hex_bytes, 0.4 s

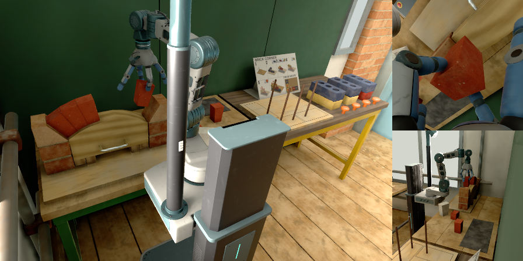R -191 460 1046, 1 100 0, -49 1 87, 49, tips 0 -34 156, 109 0 150, 0 35 157, -97 0 156. Base. Camera 783, 4 55 84, 100 -7 0

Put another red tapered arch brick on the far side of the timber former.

8BB844A22800800800C8E800800800800800800800800800800800800800800800
